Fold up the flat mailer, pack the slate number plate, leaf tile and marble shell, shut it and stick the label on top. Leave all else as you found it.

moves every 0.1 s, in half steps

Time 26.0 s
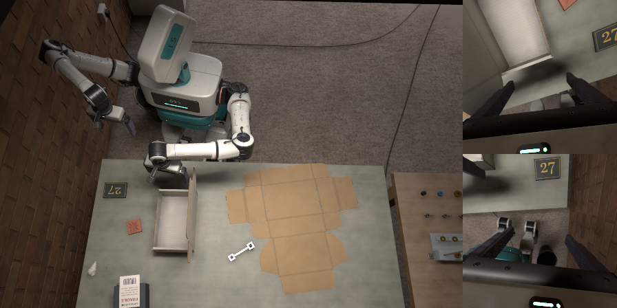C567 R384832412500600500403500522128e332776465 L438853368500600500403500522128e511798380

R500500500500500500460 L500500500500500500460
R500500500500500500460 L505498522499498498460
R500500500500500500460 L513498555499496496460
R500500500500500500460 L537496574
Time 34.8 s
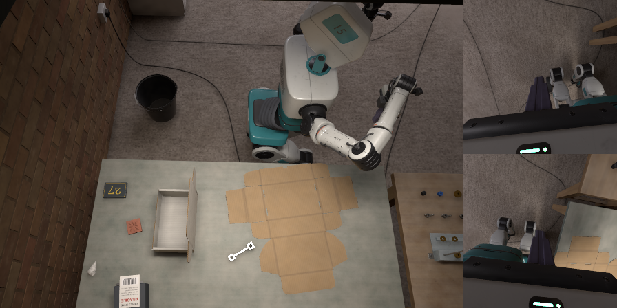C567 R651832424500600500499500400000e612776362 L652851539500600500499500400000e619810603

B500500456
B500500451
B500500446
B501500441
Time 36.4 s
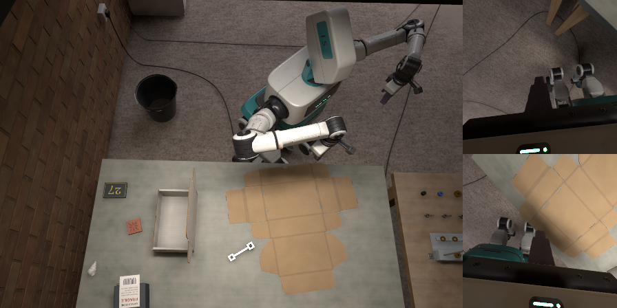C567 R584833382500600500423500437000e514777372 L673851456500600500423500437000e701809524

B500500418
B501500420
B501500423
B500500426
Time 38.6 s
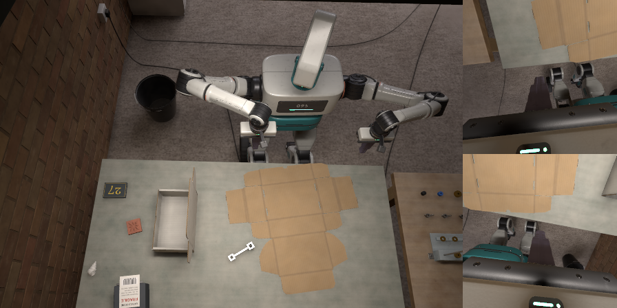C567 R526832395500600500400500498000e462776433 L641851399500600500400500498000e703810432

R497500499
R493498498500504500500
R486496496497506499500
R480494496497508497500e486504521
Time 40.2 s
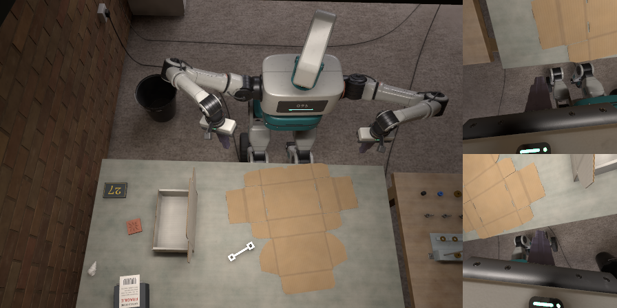C567 R497830394521597487411524538000e444794459 L641851399500600500400500498000e703810432

R473518502500512481500e475560521
R484522501500510479500e479564513
R491524499501506479500e480568504
R501526497502502480500e483570493
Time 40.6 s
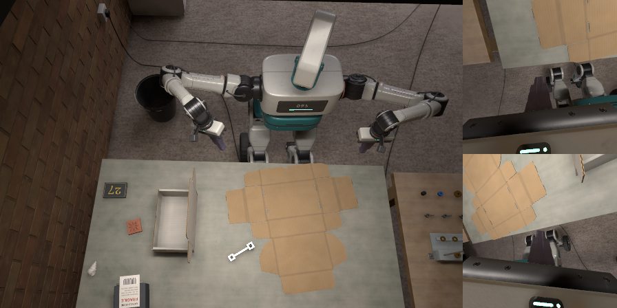C567 R493835394537592485420540544000e438809462 L641851399500600500400500498000e703810432

R513528494502498480500e488568481
R525528492503494482500
R532526490503490484500e497556463
R542522488504486486500e501554451 Le498500501
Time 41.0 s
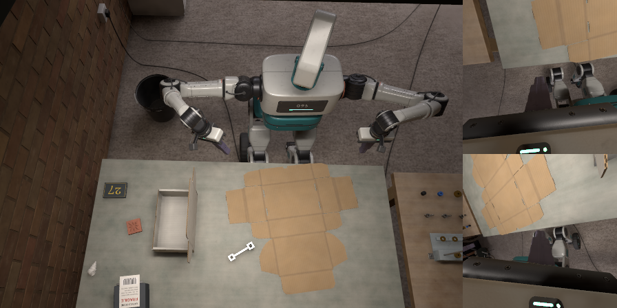C567 R498840392548587488423549541000e437823456 L641851399500600500400500498000e703810432

R549518488503482489500e504548442
R559514487501478491500e510538432
R561514489501478496500e515526430
R563510492500478500500e519514429
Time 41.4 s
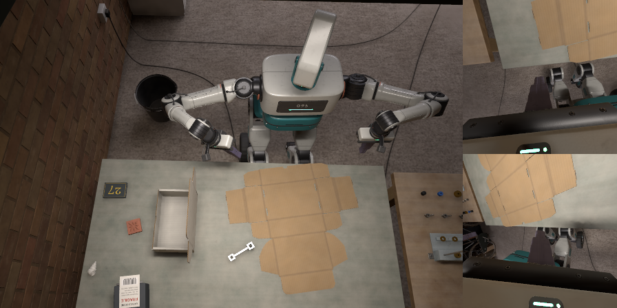C567 R511844389555584499420553529000e439832442 L641851399500600500400500498000e703809432

R561506495499476504500e524502425
R559504496499476509500e525490429
R556504499497478511500e527480435
R552504500496478514500e528472438
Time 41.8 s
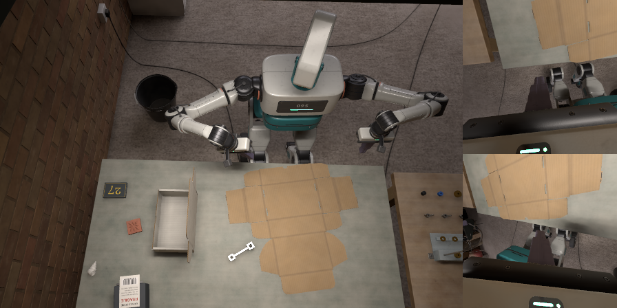C567 R524845389548588507413547513000e445830426 L641851399500600500400500498000e703810432

R547502502497480516500e532466443 Le500500500
R541502504495482518500e532462450
R533504504494482521500e532458456
R528504502494484521500e534452462
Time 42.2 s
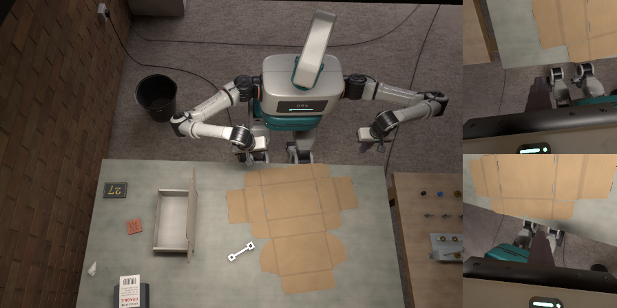C567 R532846389532594510406533499000e452822414 L641851399500600500400500498000e703809432

R523502501492488521500e530454469
R517502501492490521500e530452476
R511502501492492520500e528454483
R508502498493492519500e525458486
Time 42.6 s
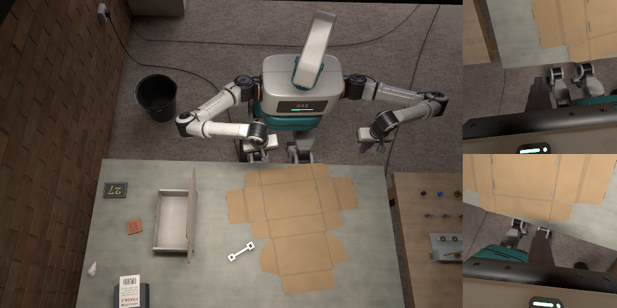C567 R536846389518598506402519491000e459811408 L641851399500600500400500498000e703810432

R504502499493494519500e524460488
R501500497493496517500e521464493
R499500498494496514500
R499500498495498512500e516474497
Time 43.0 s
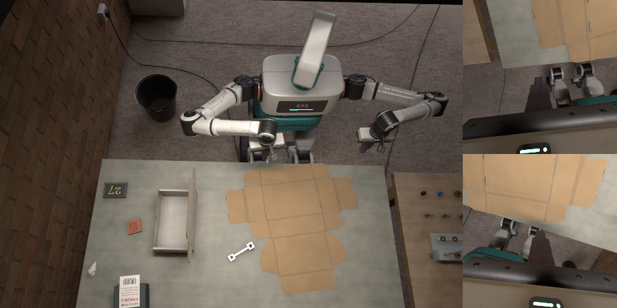C567 R536847389504600502401504486000e464804406 L641851399500600500400500498000e703810432

R499500498496498508500
R499498498497498505500
Re504490501
R500500500499500503500
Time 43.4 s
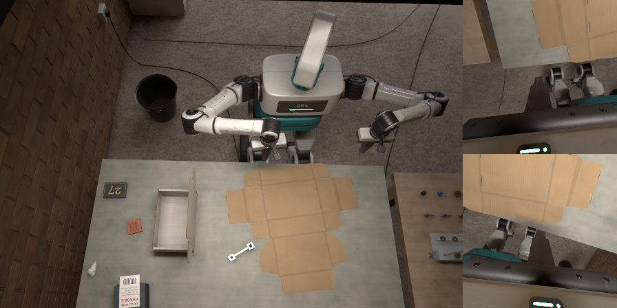C567 R536846389500600500401500486000e466800406 L641851399500600500400500498000e703809432

R500500500
hold
hold
R505514484500500500540 L492512469500498500500
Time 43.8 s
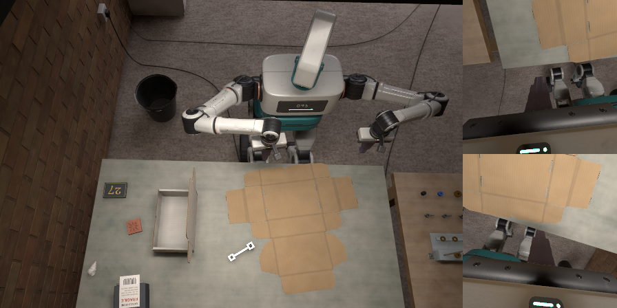C567 R536846389500600500401500486000e466800406 L641851399500600500400500498000e703809432

R509530463500500500540 L485526433
R514544445502500499540 L480536406503496501500
R517548436502500499540 L476540392
R520552431502500499540 L474542387500496500500e454502435
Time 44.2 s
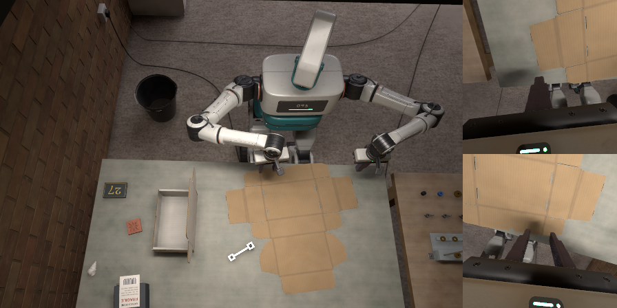C567 R539856376499600501401500486058e470804401 L636859377499600502400499495000e697811420

R519554429499500498540 L474544387497494499500
R518556431497500499540e524520477 L472546387496494499500
R516556432496500499532 L470548388496494499500
R518552431 L468548388496494499500
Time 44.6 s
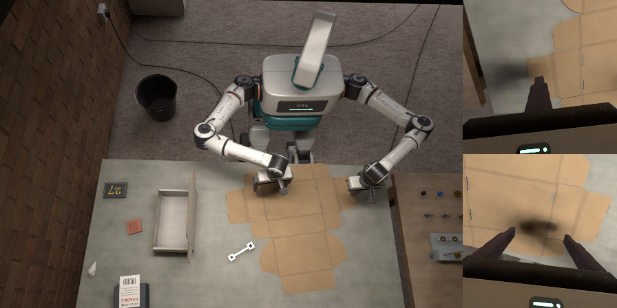C567 R543868361500600501401500486120e476809395 L630869353500600501400500491000e685812406

R516548434 L469546392496492499500
R513542450 L474538405498492501500
R510534467497502499500 L483530428498494501500
R507518483 L491516459
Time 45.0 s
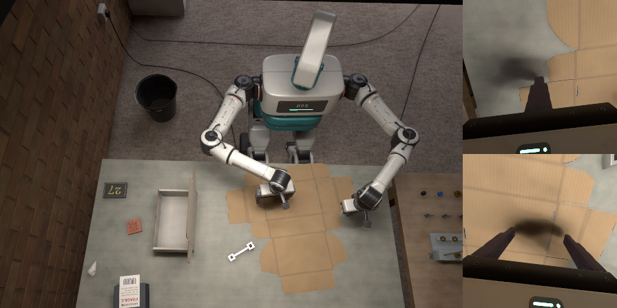C567 R546877351500600500401501486120e482814391 L625877335500600501401500486000e670816395

hold
R500498500500500500500
hold
L499500498
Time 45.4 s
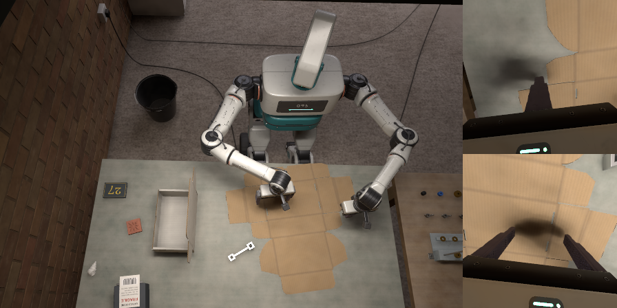C567 R546877351500600500401501486120e482814391 L625877335500600500401500486000e669816395

R500506500 L499504498
R500536500 L496528495500502500500
R500564500500502500500 L491552490
R500550500 L482540491
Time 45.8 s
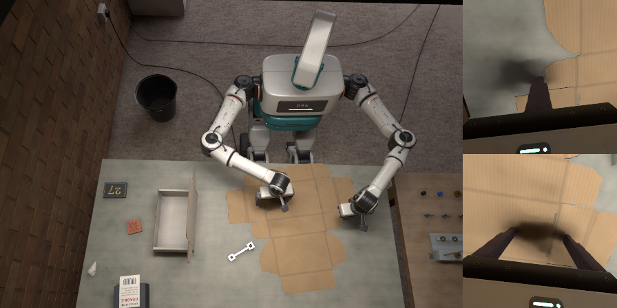C567 R546883351500600500401500487120e482818390 L624884334500600500401500487000e668819394

L477514495
R500526500 L482504495
L486500496
L486492496
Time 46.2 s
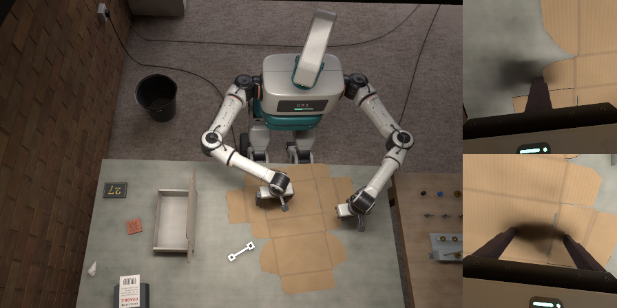C567 R546883351500600500401500487120e482818390 L622884333502600500401502486000e666820393

L486482496
L482468497
L476458497
L463452495
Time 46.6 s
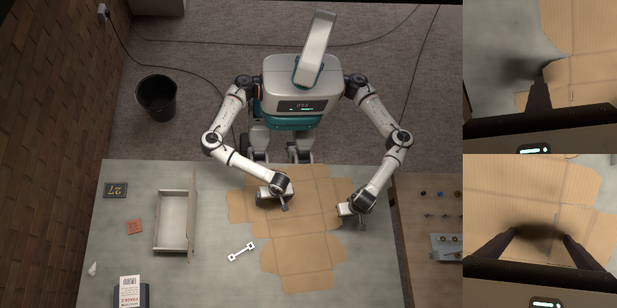C567 R546883351500600500401500487120e482818391 L621877333502600500401502486000e665817392

L449452493499502504500
L432458490498502507500
L419472490499502511500
L414496488499502517500
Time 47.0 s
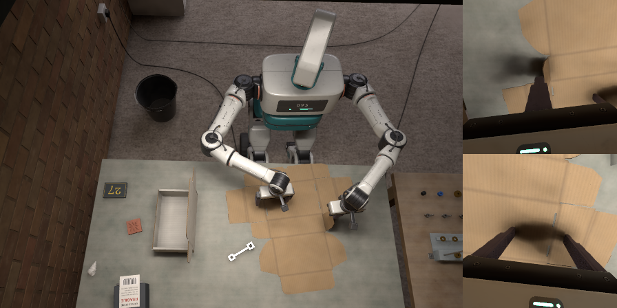C567 R546883351500600500401500487120e482818391 L607868331497600500401497487000e656813390

L422506487497500522500
L429522489497500524500e495516497
L434538490497500524500
L449552491497500524500
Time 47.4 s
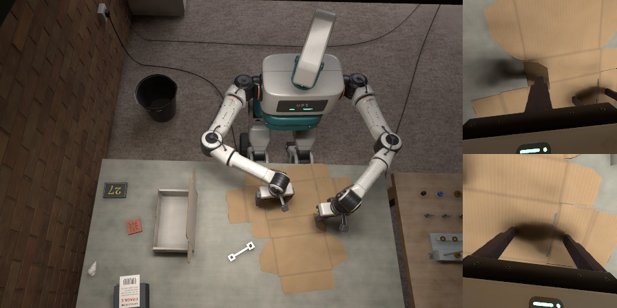C567 R546883351500600500401500487120e482818390 L593872330482598497402482487000e653816389

L464558493498500520500
L479552494500500513500
L491534497499500504500
L506482498499500498500
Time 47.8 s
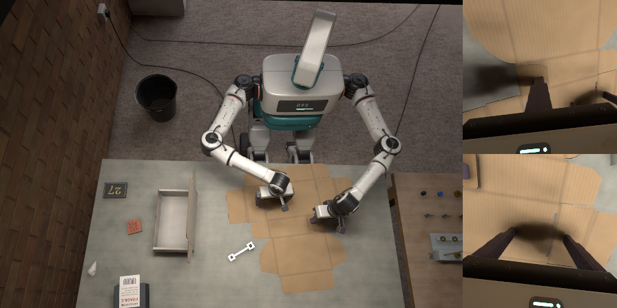C567 R546883351500600499401500487120e482818390 L588881329473596496405473488000e655823389

L515440501501500496500
L520412508501500491500
L525416526502500487500
L539446563503500484500
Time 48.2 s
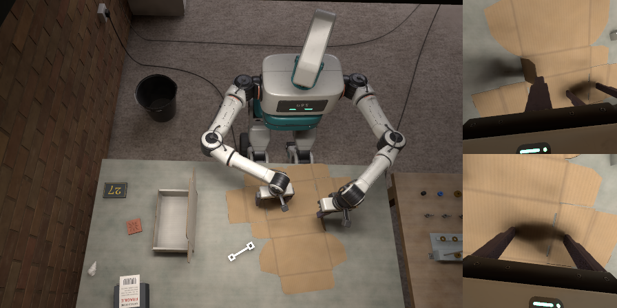C567 R546883351500600500401500487120e482818390 L593864334480598496403480488000e655814390

L558482597503500482540
L579512601498500482540
L594530590493498485540
L609544570490498489540e607512566
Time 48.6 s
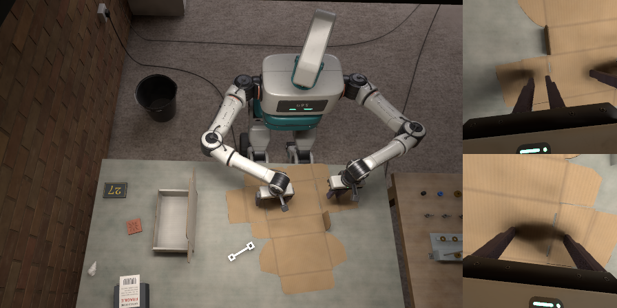C567 R546883351500600500401500487120e482818390 L611867355492599492401491487038e675812399

L610552555488498489540e599518573
L585560536491500492540e574528560
L555564520496500495539e544528538
L525544507
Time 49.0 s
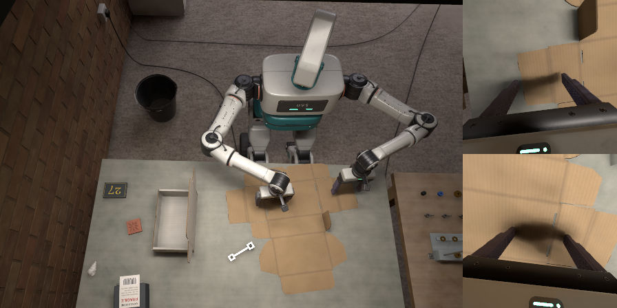C567 R546883351500600500401500487120e482818391 L627879362497599485401495487106e692817412

hold
L499504498
hold
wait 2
L501502496
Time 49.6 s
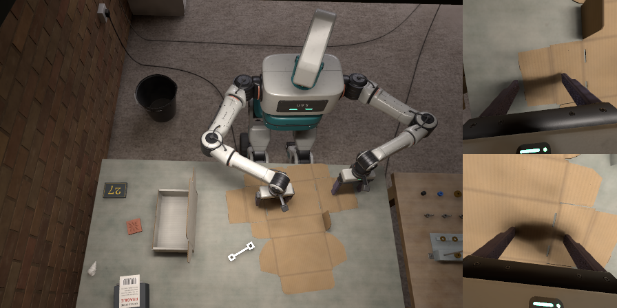C567 R546883351500600500401500487120e482818390 L628879362497599485401495487106e692818412

hold
L501504496
hold
hold
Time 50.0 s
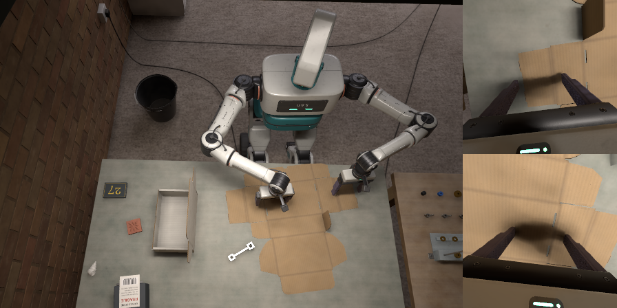C567 R546883351500600500401500487120e482818390 L628880362497599485401495487106e692818412

hold
L495516497
L489528497
L482524495500502500500
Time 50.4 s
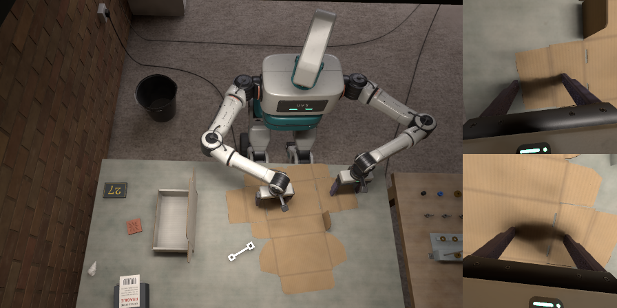C567 R546883351500600500401500487120e482818390 L627882361497599486401495487106e692819411

L479510494
L482504495
L488500495499500504500
L488492495501500508500
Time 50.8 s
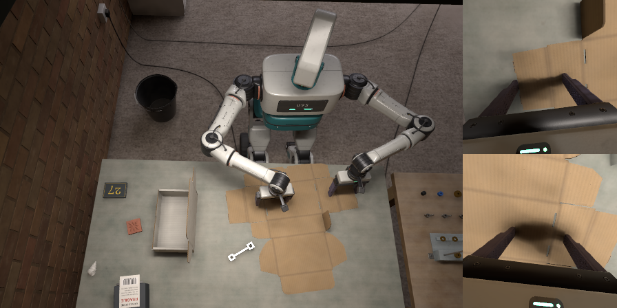C567 R546883351500600500401500487120e482818391 L625883361499599486401497487107e690819409

L488480495499500511500
L486466496497500516500
L482454495496502520500
L471442495497502528500
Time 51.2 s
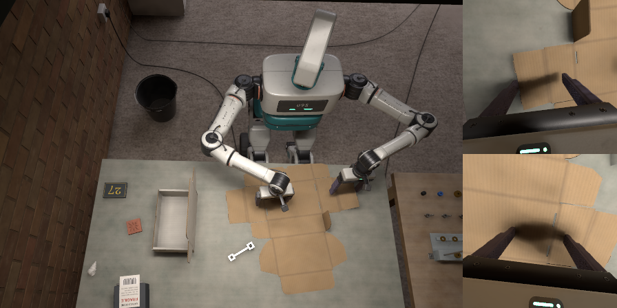C567 R546883351500600500401500487120e482818391 L624875361489598484402487488108e692818412

L462434493496500535500
L444440491496500539500
L429454489494500540500
L420482488495502535500e503510501
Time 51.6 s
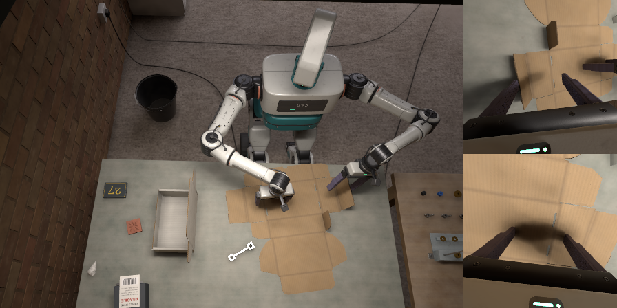C567 R546883351500600499401500487120e482818390 L616862360470593481406467488107e695817416

L420512488499502530500e495516491
L427540488e488520481
L440562490
L453568490499500504500
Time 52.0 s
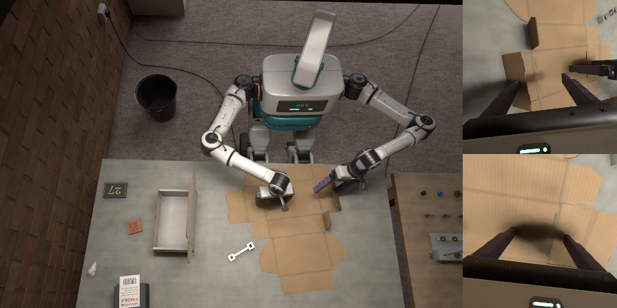C567 R546883351500600500401500487120e482818391 L602866358460590482410458488106e691819410

L462546493498500501500
L480552496
L499550498500500500500
L530508501
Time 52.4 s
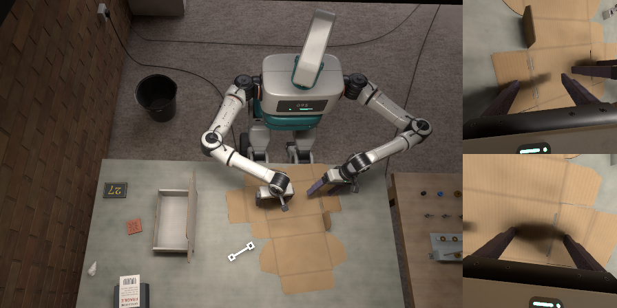C567 R546883351500600499401500487120e482818390 L597875358460590481410458489104e688823408

L558474502501500496500
L564484504502500493500
L552514504501500491500
L528540502501500491500
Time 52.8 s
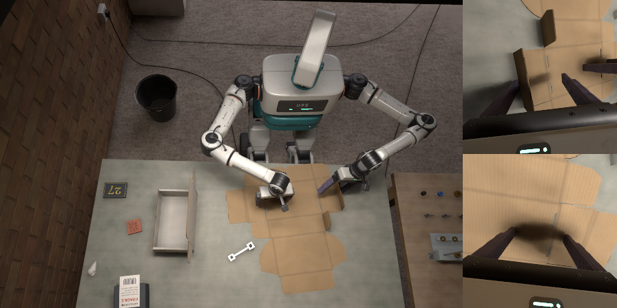C567 R546883351500600500401500487120e482818390 L608874359464591481408462489106e694822414

L505544496501500491500
L487530494501500491500
L479516494e478492478
L479506494502500499500
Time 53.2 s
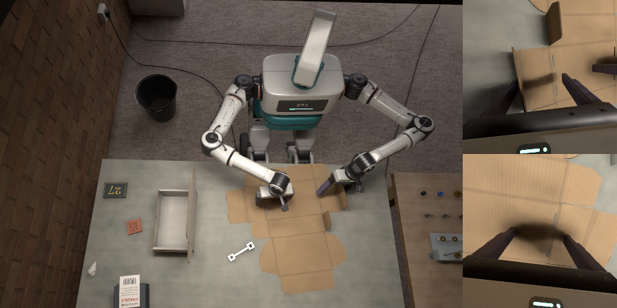C567 R546883351500600499401500487120e482818390 L609879359472594482406470488107e691822411

L480492496
L486474496
L482456495
L470446493
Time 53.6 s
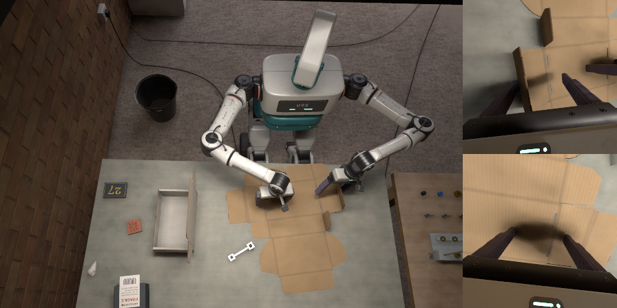C567 R546883351500600500401500487120e482818391 L606872359472594483405470488107e689819409

L465444496
L492468513500500500500
L526502540501502491460
L538518574509502482460
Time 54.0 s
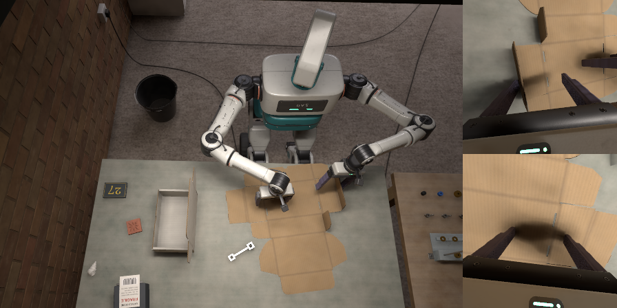C567 R546883351500600500401500487120e482818390 L606868363475595483404473489106e688816409

L529524598518502477460e505484509
L520534603521502474500e492484496
L522542594521502474460e488496489
L532548561516502478460e496504495
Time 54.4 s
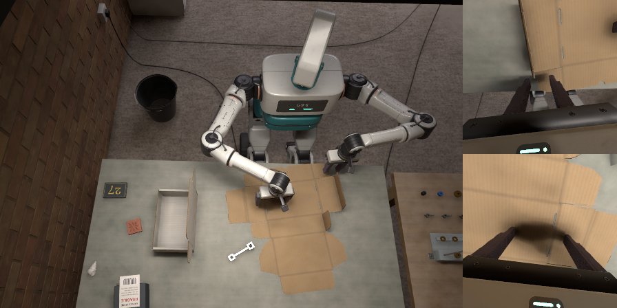C567 R546883351500600500401500487120e482818390 L613876386495600497401494488037e688814409

L540546525510500484460
L527528504504500492474
L508512499
hold
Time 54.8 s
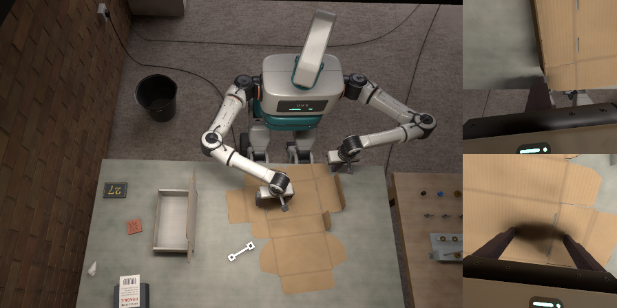C567 R546883351500600500401500487120e482818390 L617881388500600500401500488000e689815410

hold
L496516495
L493528492
L485522492
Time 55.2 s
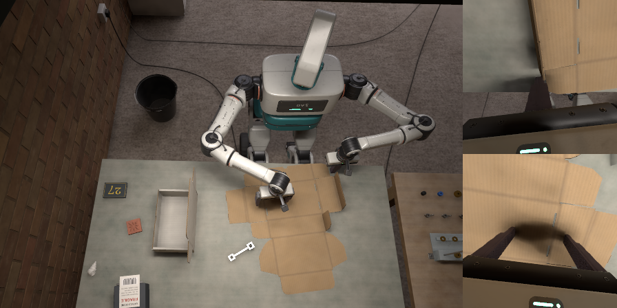C567 R546883351500600500401500487120e482818390 L617884387500600500401500488000e689817409

L479508494
L482504495
L486502496501500502500
L486494496
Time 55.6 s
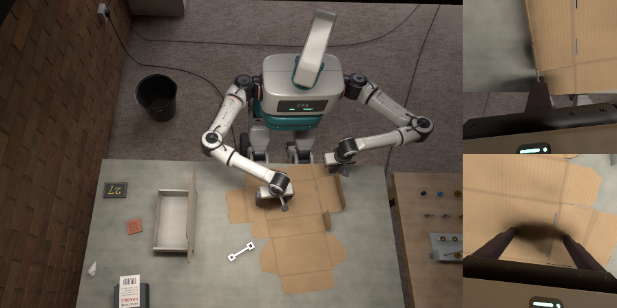C567 R546883351500600500401500487120e482818391 L615884387502600500401502488000e686816407

L486482496
L483468493
L477460493
L463454491
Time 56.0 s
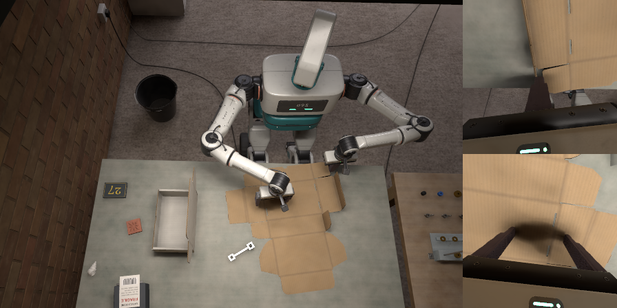C567 R546883351500600499401500487120e482818391 L613877387502600501401502488000e685814406

L450452489
L433458488498500507500
L420472486497500511500e453478473
L418494487499500517500e464494478
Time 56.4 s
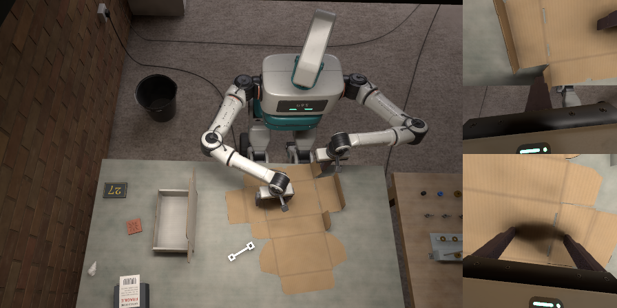C567 R546883351500600499401500487120e482818391 L602869386499600500401499488000e676808400

L422504487497500524500e481510485
L429522489496500527500
L436538489497500524500
L449552491499500521500
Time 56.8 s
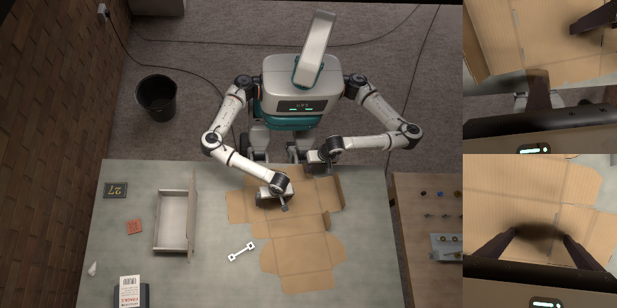C567 R546883351500600499401500487120e482818390 L585874383480598498403480488000e672812397

L462558493498500520500
L480552496498500513500
L493534498
L506484498
